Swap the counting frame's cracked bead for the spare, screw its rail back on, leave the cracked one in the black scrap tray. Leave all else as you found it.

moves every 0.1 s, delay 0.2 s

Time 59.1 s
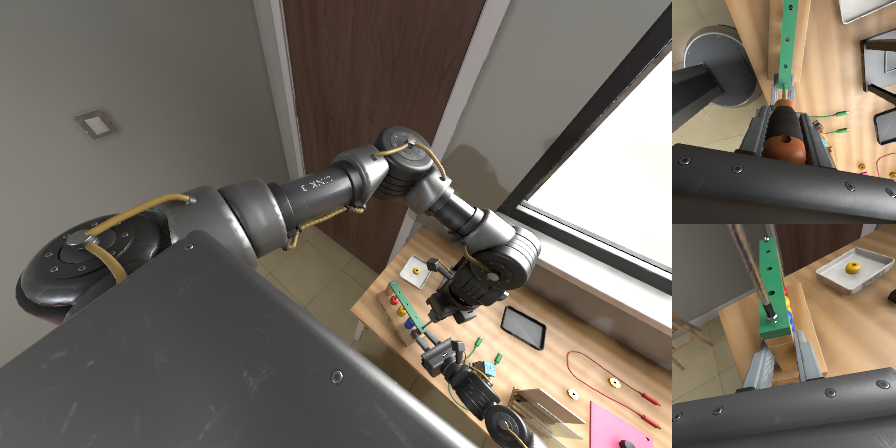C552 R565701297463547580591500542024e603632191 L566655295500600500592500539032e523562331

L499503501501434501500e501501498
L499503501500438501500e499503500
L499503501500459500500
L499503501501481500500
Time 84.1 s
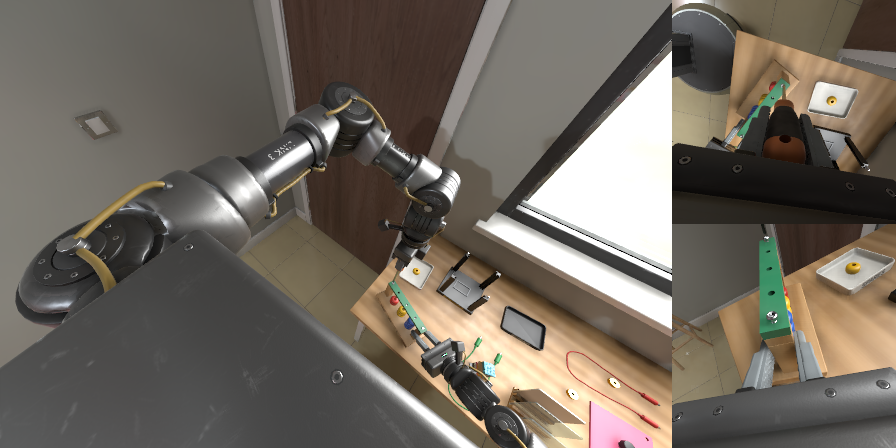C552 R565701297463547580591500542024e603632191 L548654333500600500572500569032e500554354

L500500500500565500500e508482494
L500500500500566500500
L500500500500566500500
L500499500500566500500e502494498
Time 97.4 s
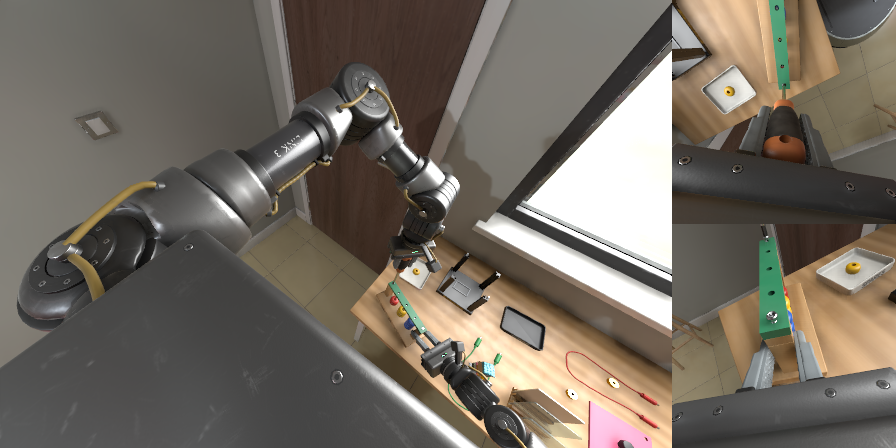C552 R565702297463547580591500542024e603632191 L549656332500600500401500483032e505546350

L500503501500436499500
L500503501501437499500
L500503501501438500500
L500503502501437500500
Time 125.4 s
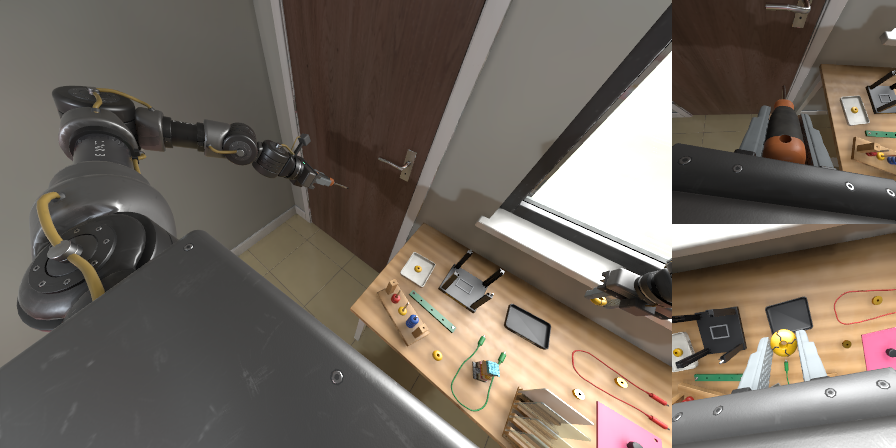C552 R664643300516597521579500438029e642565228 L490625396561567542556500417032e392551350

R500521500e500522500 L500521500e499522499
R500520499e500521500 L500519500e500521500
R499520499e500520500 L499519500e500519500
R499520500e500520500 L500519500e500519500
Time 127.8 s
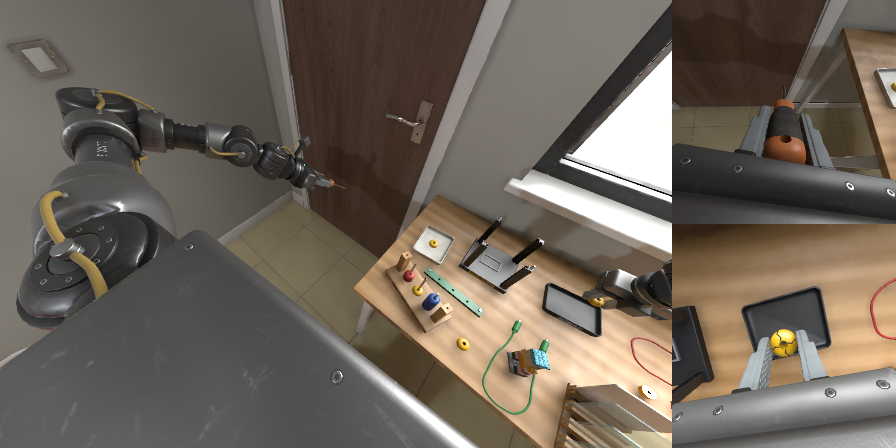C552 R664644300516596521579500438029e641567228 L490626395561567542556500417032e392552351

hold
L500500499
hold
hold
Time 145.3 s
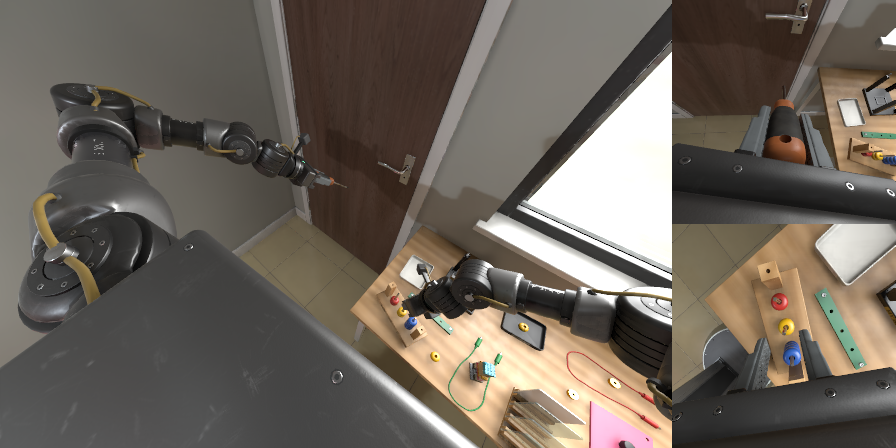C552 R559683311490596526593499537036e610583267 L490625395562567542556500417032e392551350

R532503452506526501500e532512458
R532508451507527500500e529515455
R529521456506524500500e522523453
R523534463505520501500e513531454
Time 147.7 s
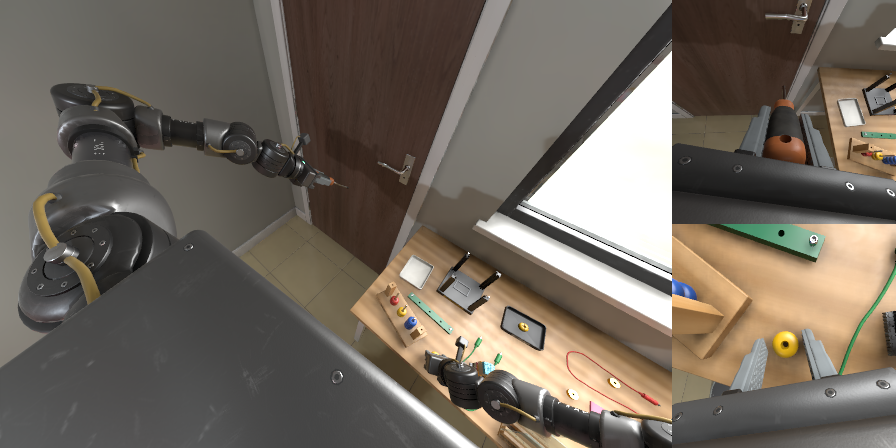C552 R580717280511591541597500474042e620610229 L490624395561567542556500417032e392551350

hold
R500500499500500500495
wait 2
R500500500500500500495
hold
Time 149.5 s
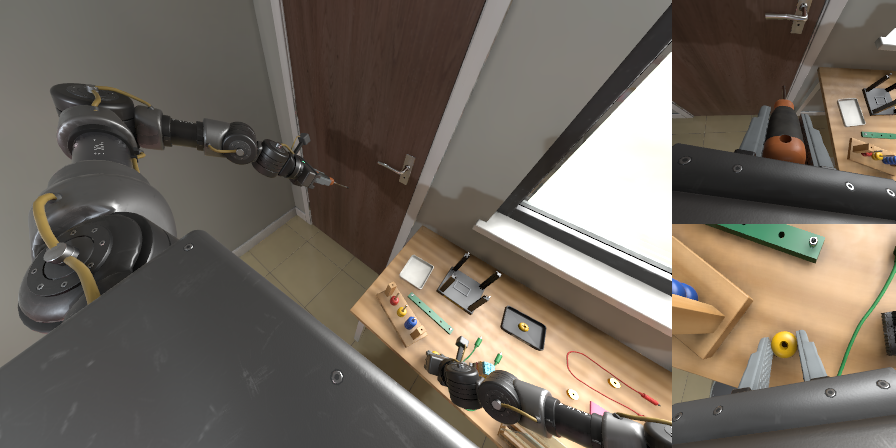C552 R580715280511591541597500474029e621610229 L490624395561567542556500417032e392551350

R489449516500491500500
R487445519500489500500e511470519
R485447521500488500500e507469525
R482456526500485500500
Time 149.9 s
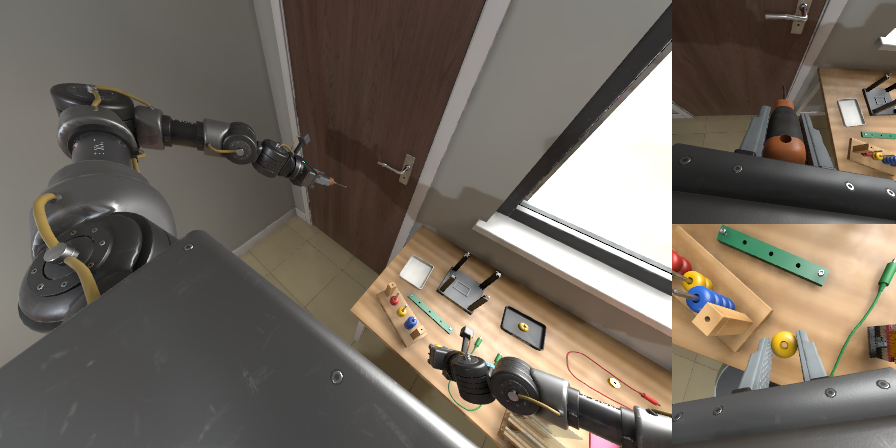C552 R578699284508590542598500482029e626602230 L490624395561567542556500417032e392551351

R478469532499482500500
R472486540499477500500
R468499545500474500500
R469509543500475500500
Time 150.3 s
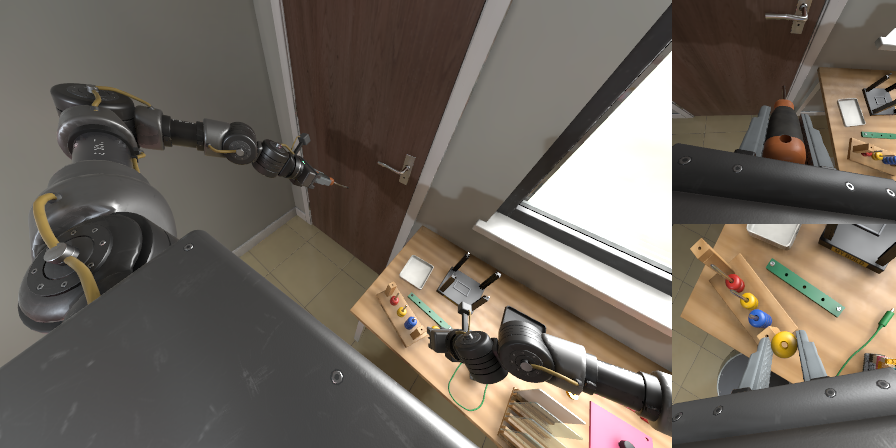C552 R571682294499590543600500501029e627592241 L490625395561567542556500417032e392551351

R474513536501479500500
R482512525501485500500
R489509515501490500500
R496504507
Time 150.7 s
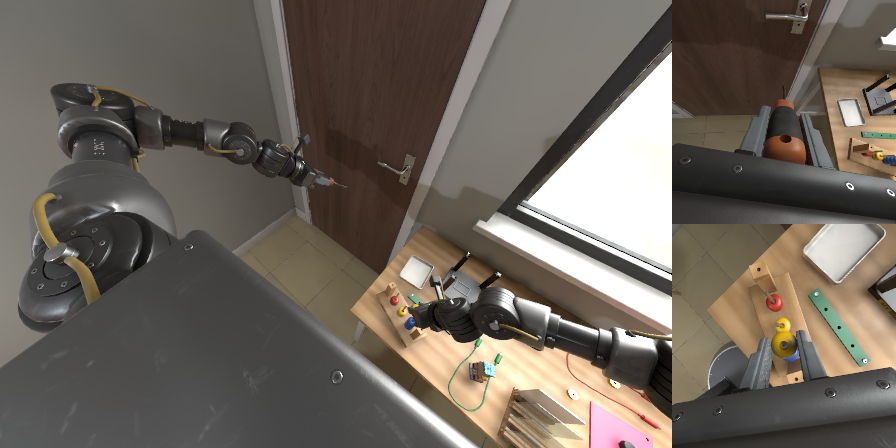C552 R560683310486591540594500533029e619590254 L490625395561567542556500417032e392551350

hold
R500500499
R500500499
hold
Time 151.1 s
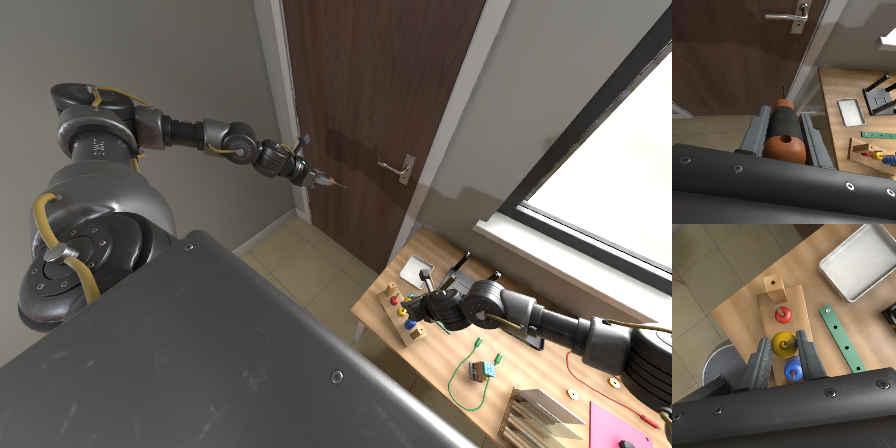C552 R557686314483590539591499541029e615591257 L490625395561567542556500417032e392551351

R500501499
R500503499
R501505498
R501505499
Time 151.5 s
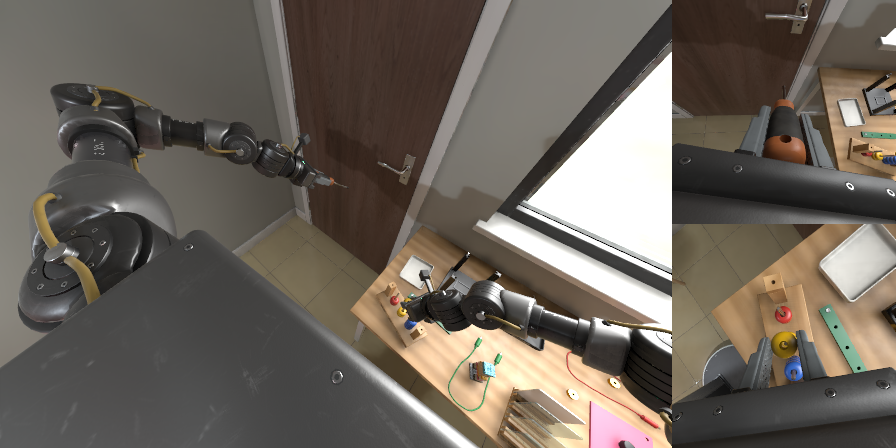C552 R557686314483590539591499541029e615592257 L490625395561567542556500417032e392551350

R501506499
R500508500
R500513500
R500518500
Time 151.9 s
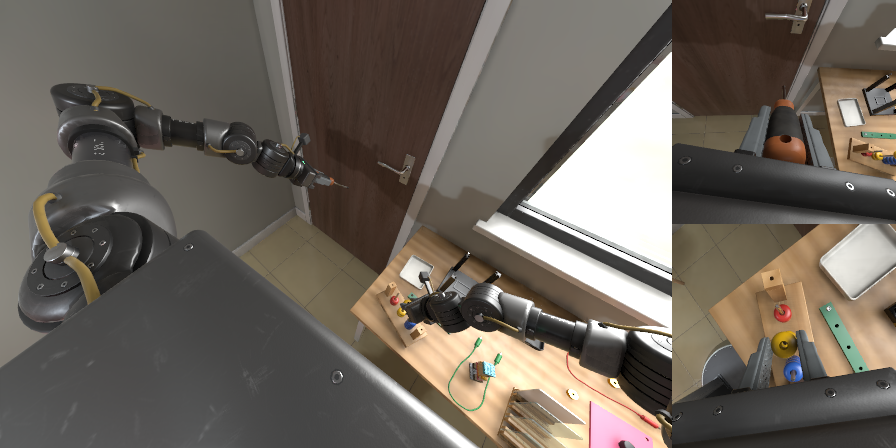C552 R557688314483590539591499541029e615593256 L490625395561567542556500417032e392551350

R500523500
R500528499
R500528499
R500523499500500500500
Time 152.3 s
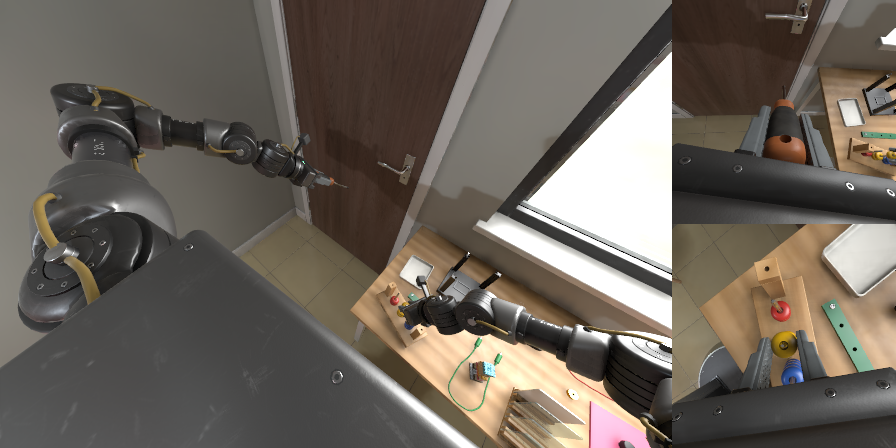C552 R557696314483590539591500541029e613597256 L490625395561567542556500417032e392551350

R500514500
hold
hold
hold
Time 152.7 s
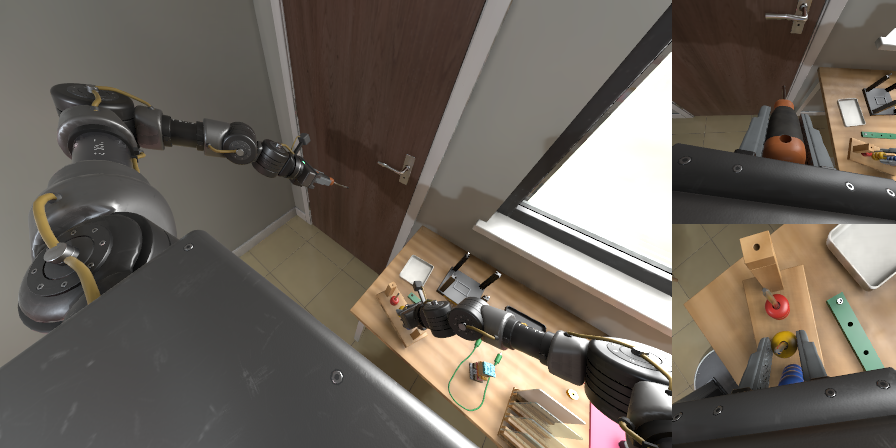C552 R557704314483590539591500541029e609603255 L490625395561567542556500417032e392551350

R500501499500500500510
R500501499500500500506
hold
hold
hold
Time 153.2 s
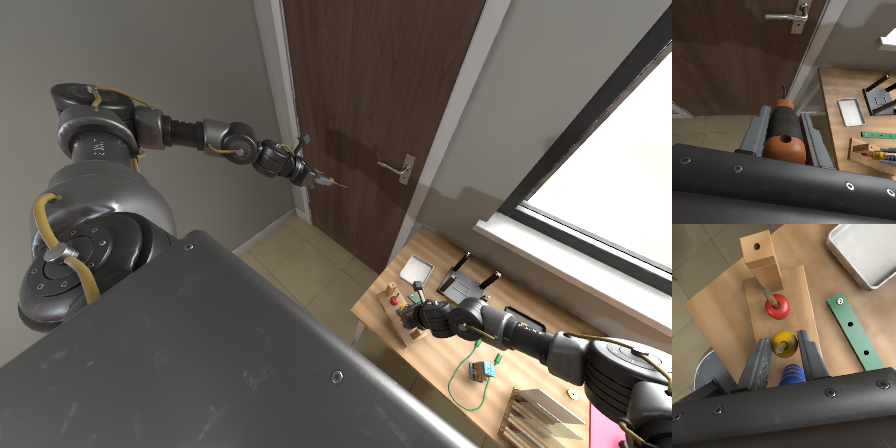C552 R557704314483590539591499541039e609603254 L490625395561567542556500417032e392551350

hold
hold
hold
hold
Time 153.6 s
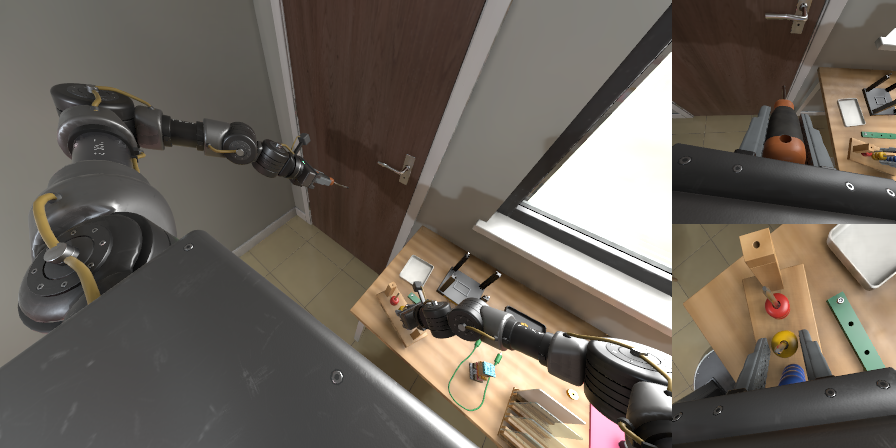C552 R557704314483590539591499541035e609603255 L490625395561567542556500417032e392551350

R500493500e502493504
R500486500
R500475500
R501468500
R500463500
R501462500
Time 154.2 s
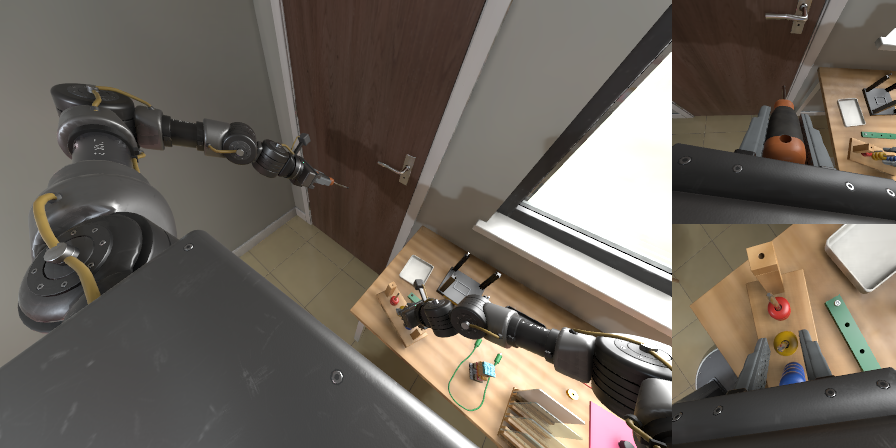C552 R557699314483590539591499541035e611599256 L490625395561567542556500417032e392552350

R505468500501498501500
R512476501503496503500
R525487501506493505500
R537494502510489507500
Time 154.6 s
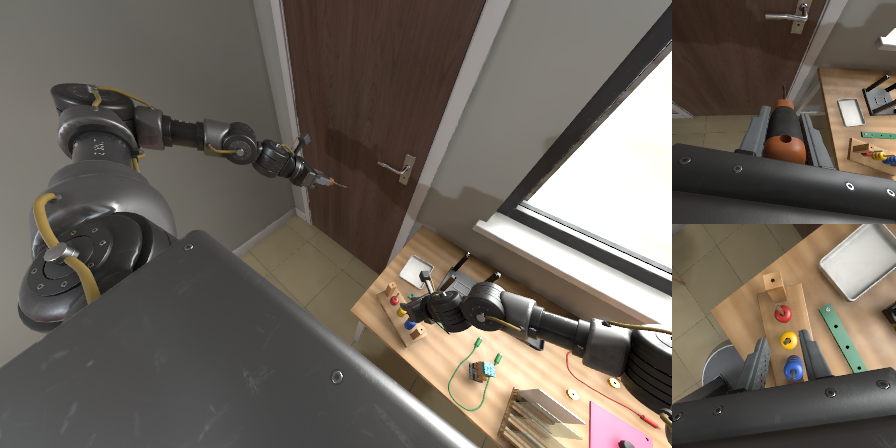C552 R557685314482590540591499542035e616591256 L490625395561567542556500417032e392552350

R544502502512487508500
R544509502512487508500
R536524502510489507500
R528538501508492505500
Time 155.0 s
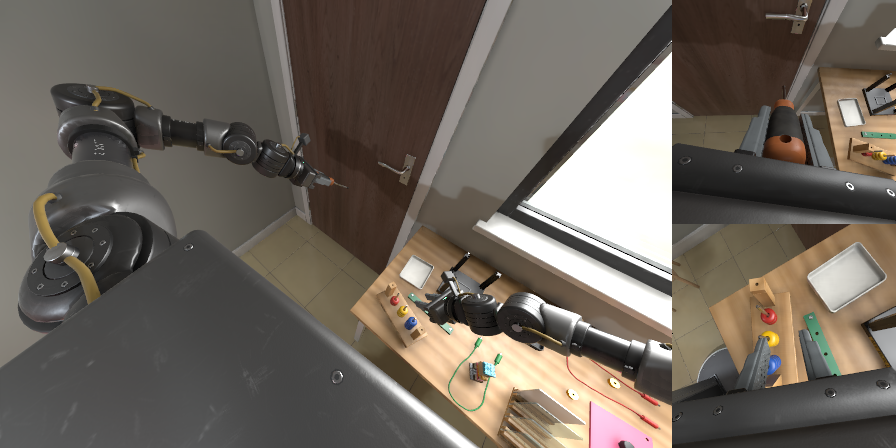C552 R570682315470584546585501553035e627588245 L490625395562567542556500417032e392552350

R520546500506494504500
R516544501505495503500
R512533501504496502500
R508521500503498502500
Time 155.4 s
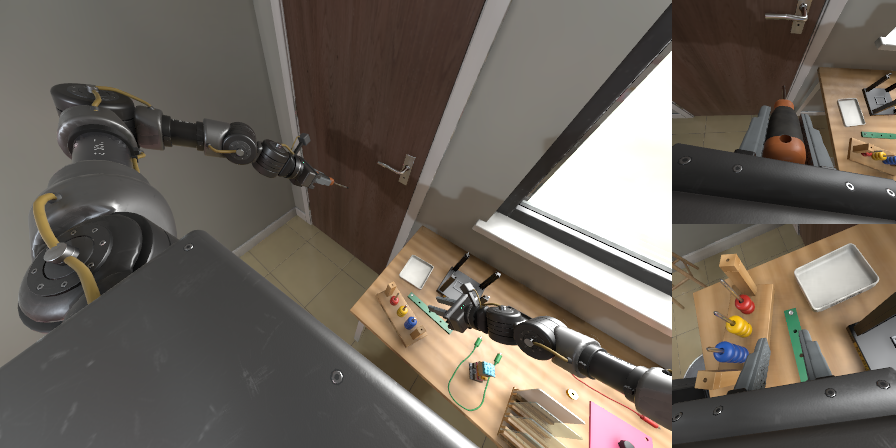C552 R582695315458575551577501563035e626597238 L490625395561567542556500417032e392552350

R504510500
hold
hold
hold
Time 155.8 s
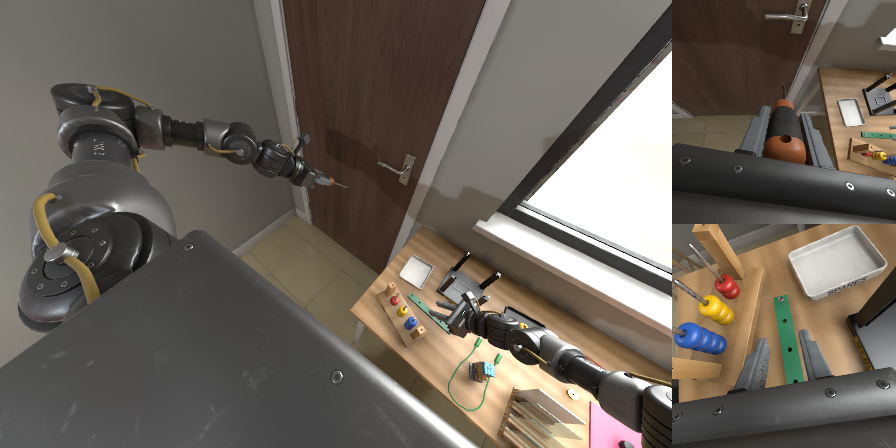C552 R585705315453572552575501566035e620605239 L490625395561567542556500417032e392551351

R499504500500500499507
R499508501
R497515502
R497518503
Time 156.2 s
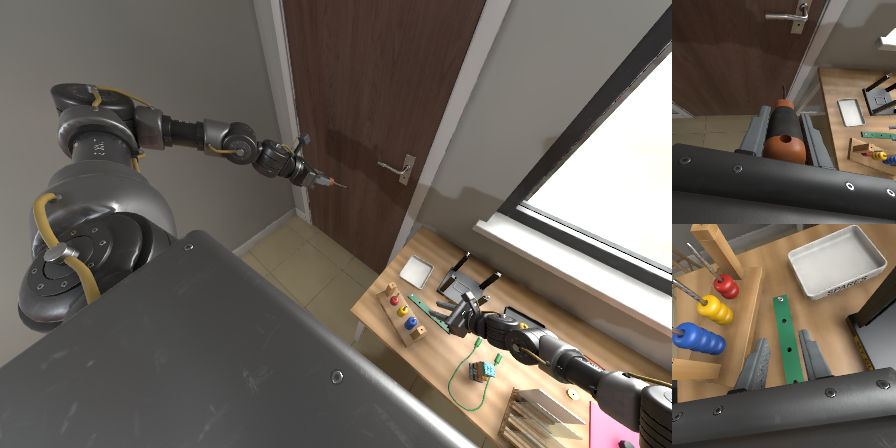C552 R585705315454572552575500566035e620605239 L490625395561567542556500417032e392552350

R497519503
R499517502
R500514500
R500511499
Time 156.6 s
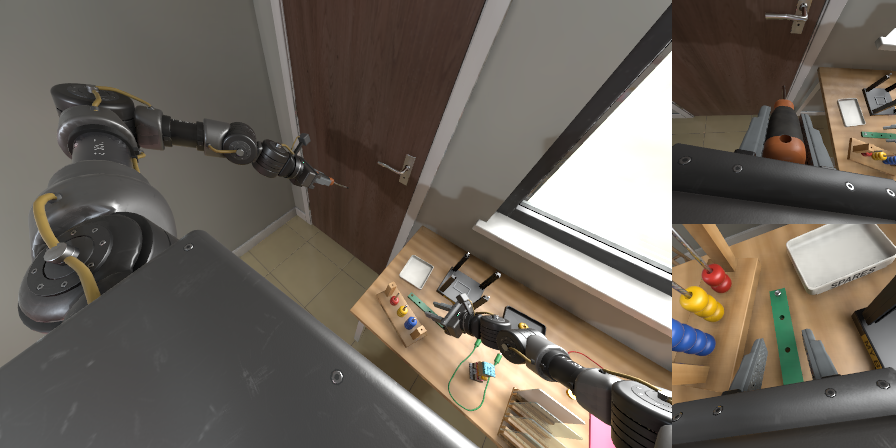C552 R584712316454572552575500566042e614610241 L490625395561567542556500417032e392551350

hold
hold
hold
R500500500500500500493
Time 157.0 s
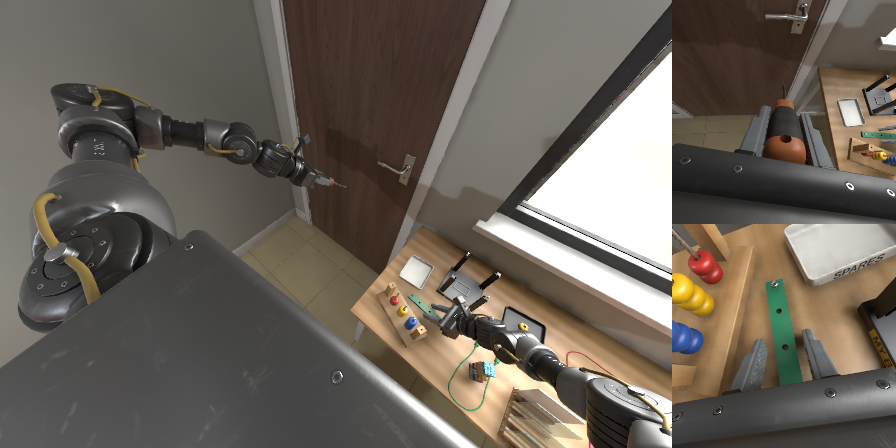C552 R584716317454572552575500566042e609614242 L490625395561567542556500417032e392551351

hold
R500500500500500500493
hold
R500500500500500500493
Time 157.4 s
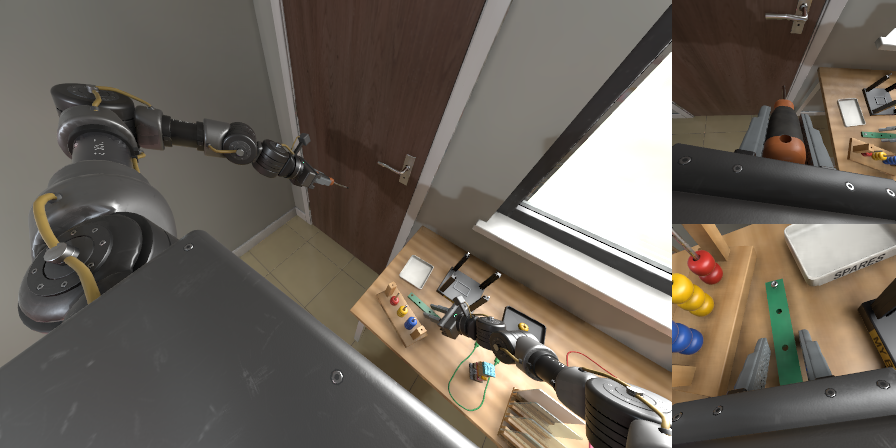C552 R584716317454572552575500566030e609614242 L490625395561567542556500417032e392552350

hold
R500500499500500500493
R500500499
hold
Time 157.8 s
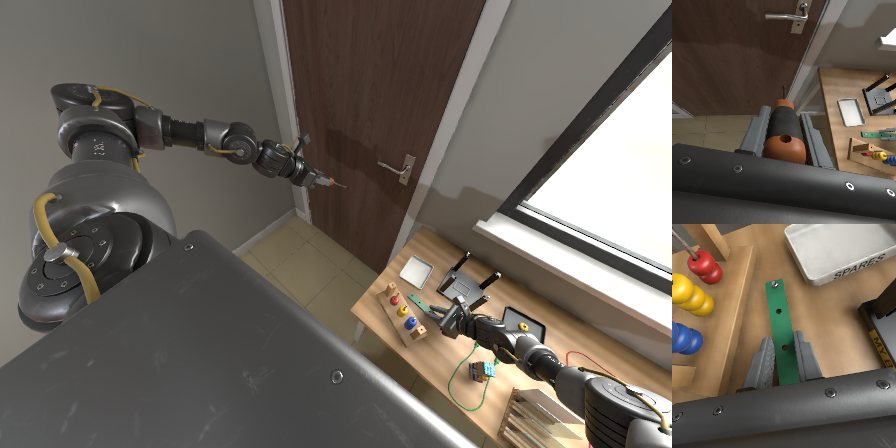C552 R584716317454572552575500566024e609614242 L490625395561567542556500417032e392552350

hold
R500493500
R498486500500501500500
R491475501500504500500
R482466501500508500500
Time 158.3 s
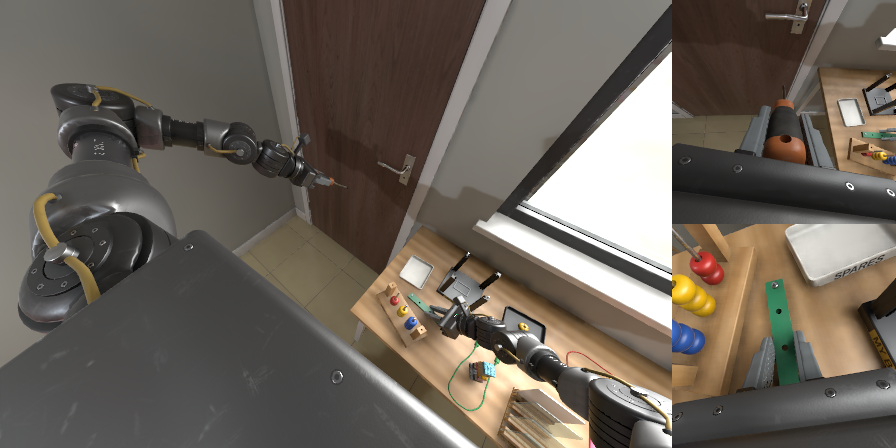C552 R584715317454572552575500566024e610613242 L490625395561567542556500417032e392552350

R472456502500512500500
R465450502500514500500e523479491
R463450502500514501500e516483496
R467457501500513501500e508489500
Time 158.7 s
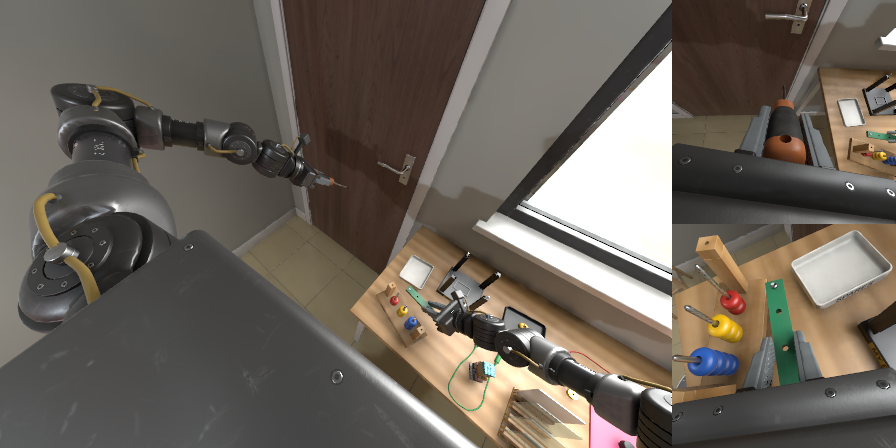C552 R576701317461573557583499556024e619606238 L490625395561567542556500417032e392551351

R476469501500510500500
R484480501500506500500
R493491500
hold
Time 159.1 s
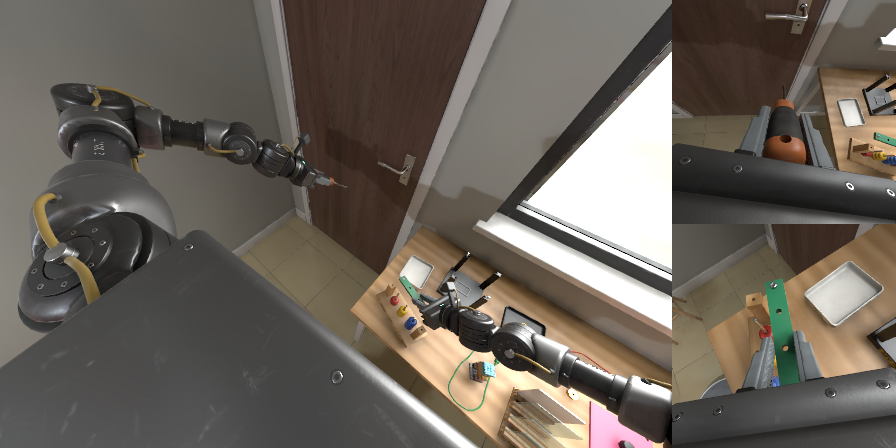C552 R565686318471573562590500543024e624601237 L490625395562567542556500417032e392551350

R500499500501500500500
hold
hold
hold
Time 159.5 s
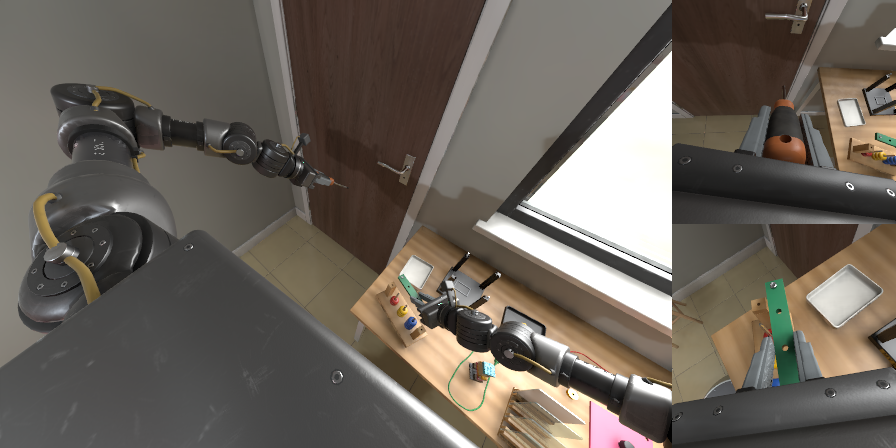C552 R564684318471572563591500541024e624600237 L490625395561567542556500417032e392551350

R495501498
R490502496500501500500
R483502493
R481503491500501500500
R484505493500501500500
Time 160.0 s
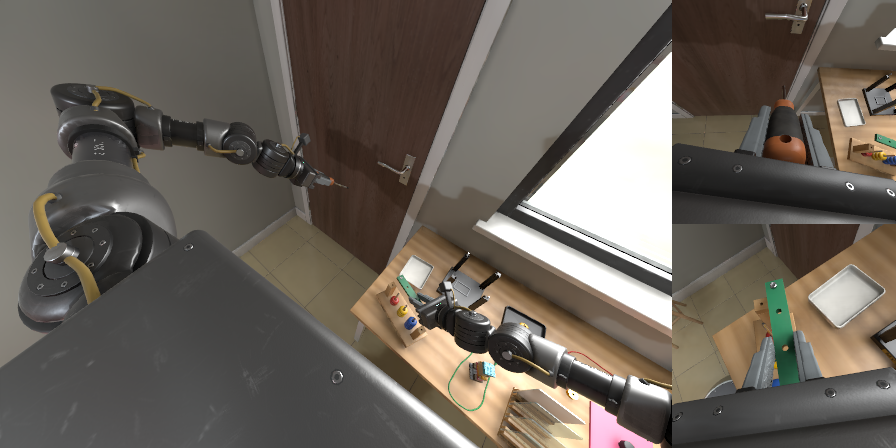C552 R562684317472572563591500541024e623601237 L490625395561567542556500417032e392551350

R491507496
R496507498
R499505499
R500503500
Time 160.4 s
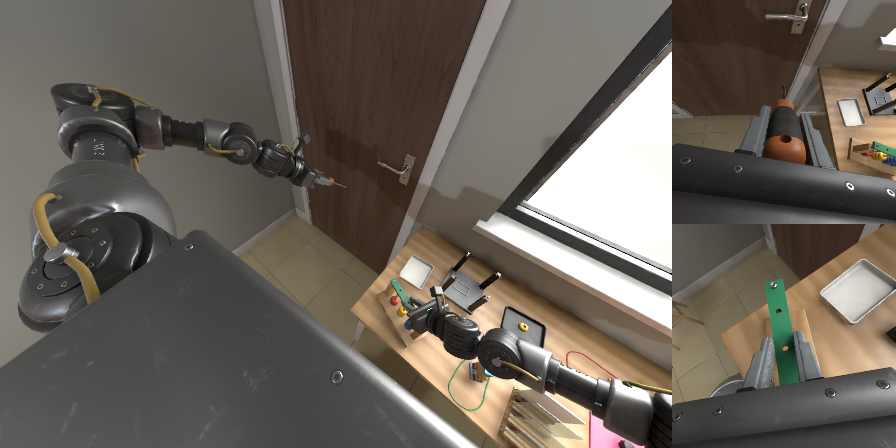C552 R556686315473572564592500540024e621605237 L490625395561567542556500417032e392552351

R500504500
R500505499
R500505499
R500505499
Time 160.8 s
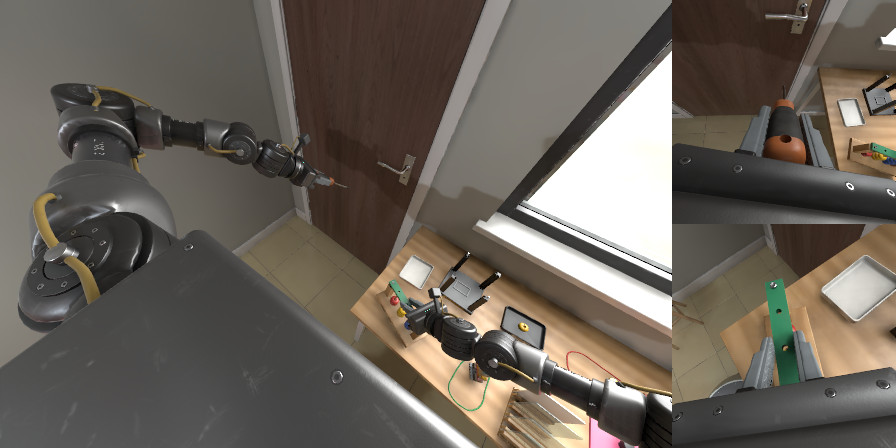C552 R556688315473572564592500540024e620606237 L490625395561567542556500417032e392551350

R500506499
hold
hold
hold
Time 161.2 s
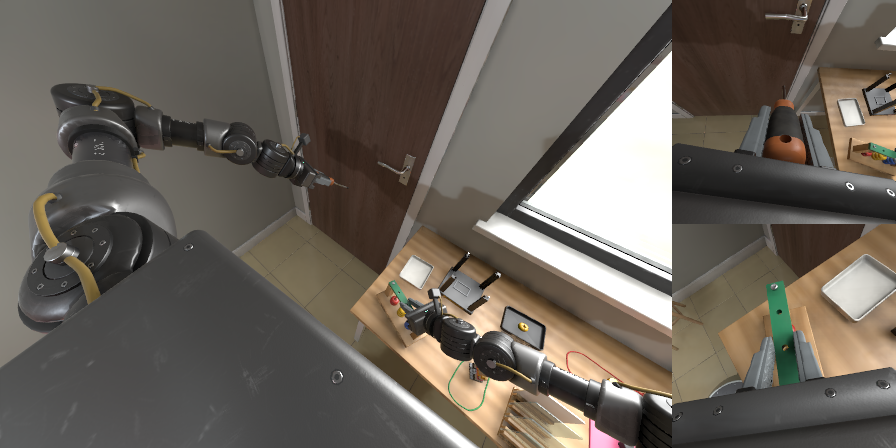C552 R556689315473572564592499540024e620607237 L490625396561567542556500417032e392552351

R500502499
R500499499
R500497499499499500500
R501496499499497500500
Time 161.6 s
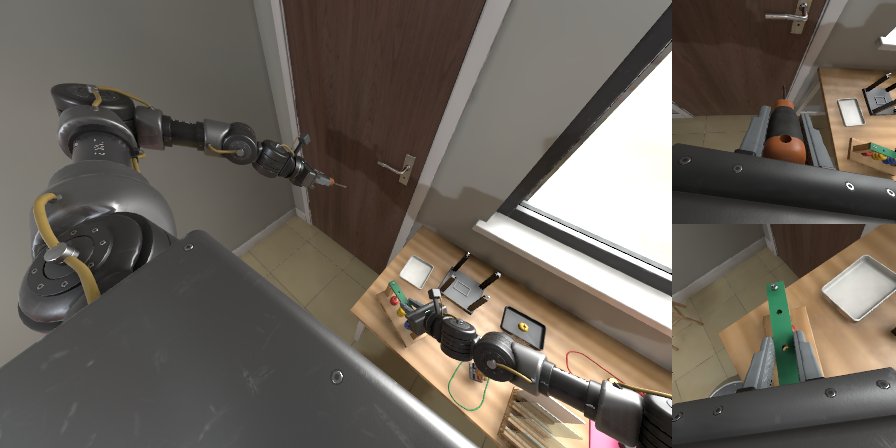C552 R556689315473572564592499540024e620607237 L490625395561567542556500417032e392552351

hold
hold
hold
R500499500503500501500
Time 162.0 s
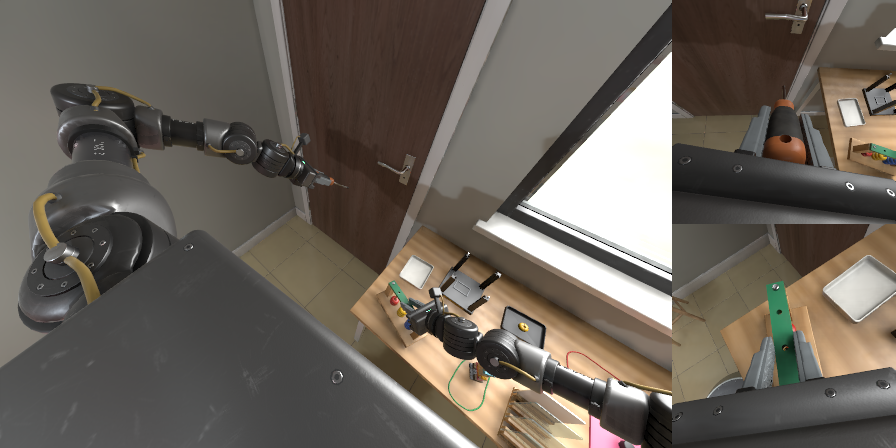C552 R556688315471572563591500542024e621605237 L490625395561567542556500417032e392551351

R500499500505500502500
R500499500505500502500
hold
R500501500
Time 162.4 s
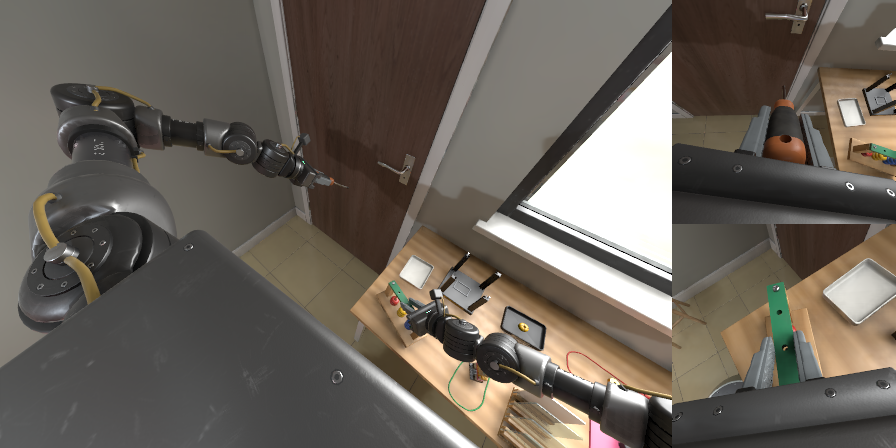C552 R556688315470570565591500542024e621606236 L490625395561567542556500417032e392551350

R500503500
R500505500 L500500500
R500505499
hold
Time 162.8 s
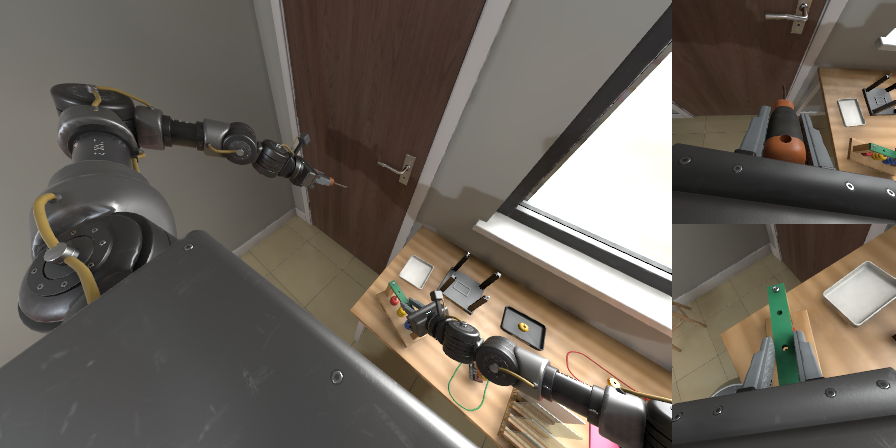C552 R556689315470569566591499542024e620607235 L490625395561567542556500417032e392551350

hold
hold
R500501500499500500518
hold
hold
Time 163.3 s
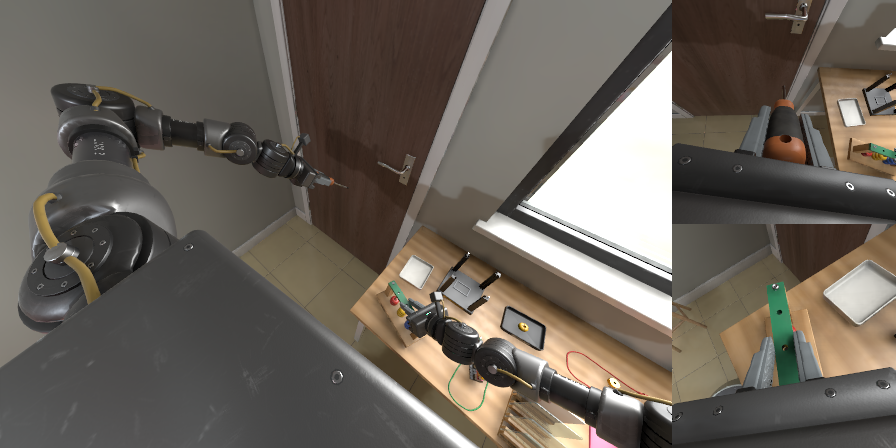C552 R556689315469568567591499542024e620608234 L490625395561567542556500417032e392552351

hold
hold
hold
R500493499500500500503 L504501496496496499500
R501486499 L509503490491491498500
